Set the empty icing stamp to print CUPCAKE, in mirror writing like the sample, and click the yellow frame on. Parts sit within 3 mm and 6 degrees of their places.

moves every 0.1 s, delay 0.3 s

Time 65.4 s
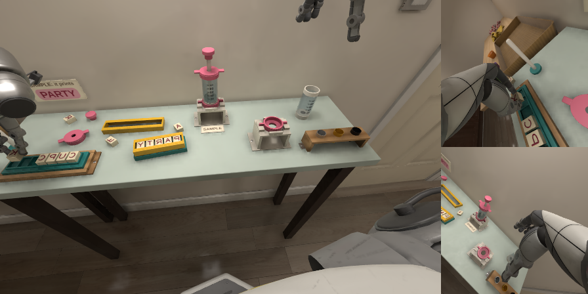C548 R548529351500600500465500594104t509490633i525612635m507613635r489613631e629500284 L366596331501599485599501510007t516465633i517432635m507451567r489453560e358525261

L500506498t500478492e501501503
L500505499t500478492
Lt500478492
L500501499t500478492
Lt500478492
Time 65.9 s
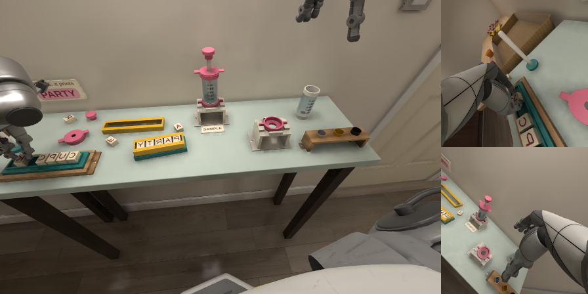C548 R548529351500600500465500594104t509490633i525612635m507613635r489613631e630500284 L367601331502599484600500509007t516465633i517432635m507451567r489453560e358528261

Lt499478492
Lt499483494i503517494
Lt500494498i501506498
Lt500501500i500499500
hold
Li500499500
Lt500501500i500499500
Lt500502500i500497500
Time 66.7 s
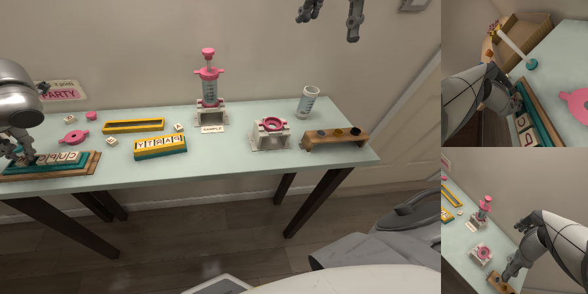C548 R548529351500600500465500594104t509490633i525612635m507613635r489613631e629501284 L367602331502599484600500509008t516466634i517432634m507451567r489453560e358528262

Lt500503500i500497500
Lt500502500i500497500
Li500499500
Lt500502500m500501504r500502503
Lm500502507r500503507
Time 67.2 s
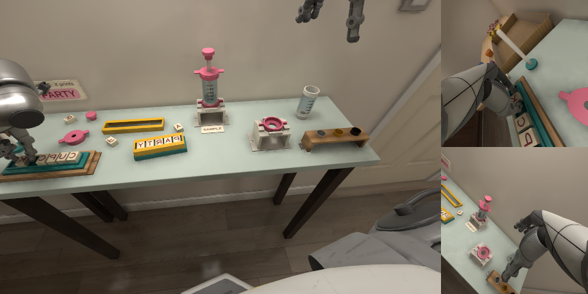C548 R548529351500600500465500594104t509490633i525612635m507613635r489613631e629501284 L367602331502599484600500509012t516468634i516429634m507451567r489453560e358528262

Li500500501m500502508r500503507
L500498499t499504501i500497501m500502505r500501506
L501488499t499507501i500493501m500501504r500500504
L505478501500502500500t499507500r500500503
L520476509501508499500m499500502
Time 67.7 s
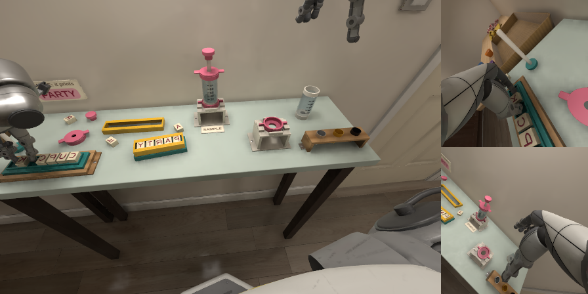C548 R548529351500600500465500594104t509490633i525612635m507613635r489613631e630501284 L367602331502599484600500509015t515471634i516427635m507454575r489456567e358528262

L536480519502515498500m499499503r500500501
L546489525503518497500e513495520
L549496526503519498500e515497523
L550498524503518498500e516500525
L551496523503518498500e518501526
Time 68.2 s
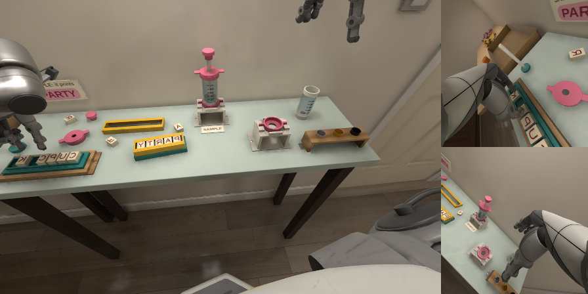C548 R548529351500600500465500594104t509490633i525612635m507613635r489613631e630501285 L377593337501599486600498494025t514478634i517420636m506454579r489456571e360525264

L552496522502517499500e520501527
L552497521501517500500e524500529
L552497520500516501500
L553498519500516502500
L553501519499516503500
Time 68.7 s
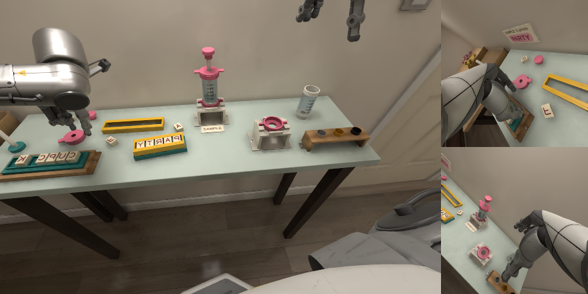C548 R548528351500600500465500594104t509490633i525612635m507613635r489613631e629500284 L404591350499599489593497462026t514479634i517420636m506454580r489456571e370523277

L553503519498515504500e538503532
L553505518497514505500e542502531
L553506518497514505500e545503529
L554506517497513505500e548505527
L553504515497512505500e549505524
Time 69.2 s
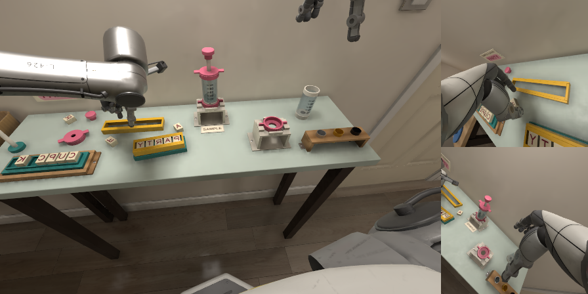C548 R548529351500600500465500594104t509490633i525612635m507613635r489613631e629500284 L433592361490599487578500437026t514479634i517420636m506454580r489456571e387524294

L543503510497509504500e541505518
L532503506498507503500e531505512
L525507503498506501500e524507509
L521510502498505500500
L513507500
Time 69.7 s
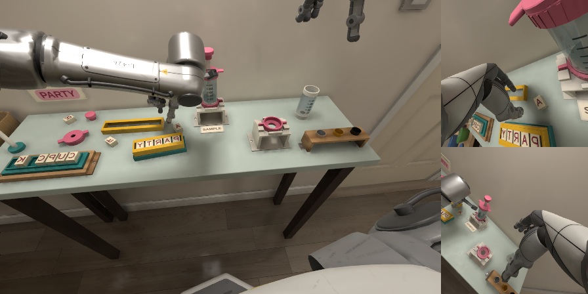C548 R548529351500600500465500594104t509490633i525612635m507613635r489613631e629500284 L458595369477596484563502422026t514479634i517420636m506454580r489456571e411525307

L505502499
hold
hold
hold
hold
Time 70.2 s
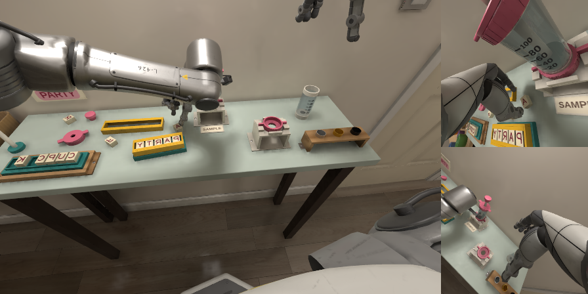C548 R548529351500600500465500594104t509490633i525612635m507613635r489613631e629500284 L466598370476595483559500419026t514479634i517420636m506454580r489456571e419528310

L499508499500501500500
L498516498
L499519498
L499516498
L499512498
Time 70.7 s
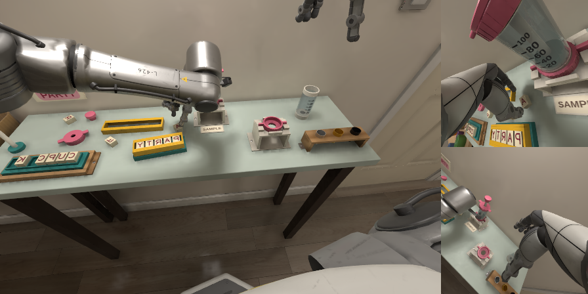C548 R548529351500600500465500594104t509490633i525612635m507613635r489613631e629500284 L466601370476595483558500419026t514479634i517420636m506454580r489456571e419529310

L500507499
hold
L499500499
Lt500499500i499503499
L499499498t501495500i500506499
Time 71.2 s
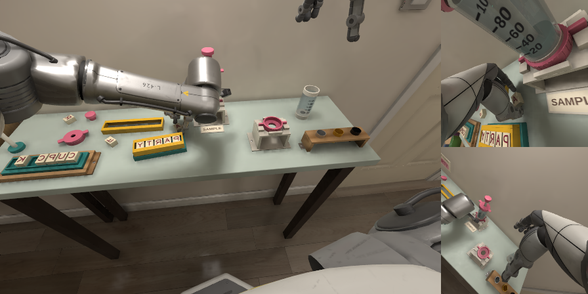C548 R548529351500600500465500594104t509490633i525612635m507613635r489613631e629500284 L466608370476595483558500419026t514479634i517420636m506454580r489456571e419534311

Lt501492501i500506500
Lt501491500
Lt501496500i500504500
Lt501497500i500505500
Lt500496499i500506499m500499499
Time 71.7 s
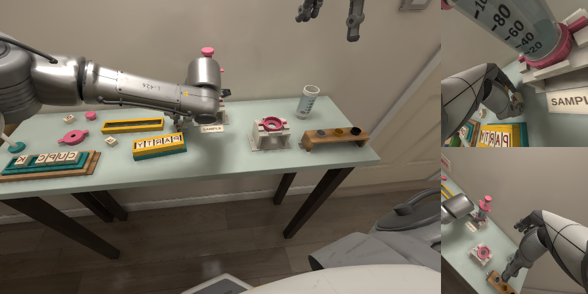C548 R548529351500600500465500594104t509490633i525612635m507613635r489613631e629500284 L465608370476595483558500418017t515473634i517425635m506454580r489456571e419534311

Lt501485496i501514496m500500497r500500498
Lt502476492i503522492m500500496r500500497
Lt502475491i504523491r500500497
L500498499t502474491i504524492m500500497r500500497
L500493499t502475492m500500497r500500497
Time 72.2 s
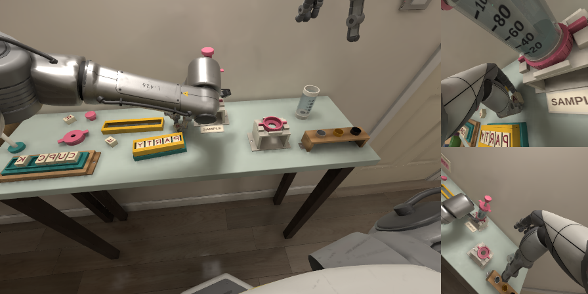C548 R548529351500600500465500594104t509490633i525612635m507613635r489613631e629500284 L465608370476595483558500419012t515469634i516428635m506453578r489456570e419534311

L499487499t502476492m500500497r500500497
L499482498t502475492m500500497r500499497e500488498
L499481498t502475491m500500497r500499497
L500487499t502475491m500500497r500499497
Lt502476491m500500497r500499497
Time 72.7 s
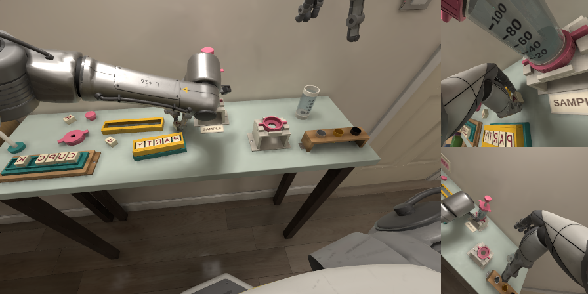C548 R548529351500600500465500594104t509490633i525612635m507613635r489613631e629500284 L466605370476595483558500419011t515468634i517428635m507453574r489456565e419533311

Lt502476491m500499498
L499499499t502476492m500499498r500499499
Lt502476492m500499499
Lt502476492m500499499
Lt502476492
L499498498t502476492
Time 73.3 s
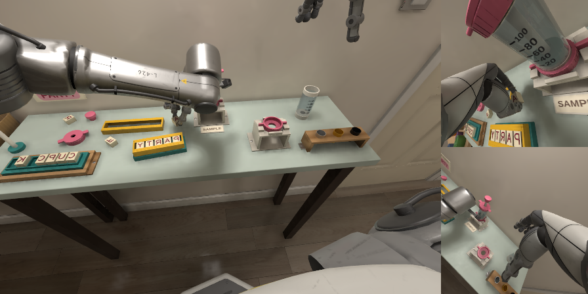C548 R548529351500600500465500594104t509490633i525612635m507613635r489613631e629500284 L466600370476595483558500418011t516468634i517428635m507453569r489454561e419529310

Lt502476492
Lt502476492
Lt502476492
Lt502476492
L494497497499502499500t502476492
L484493492498505498500t502476492
L471488486497508496500t502476492
L459485482495511494500t502476492e448488477
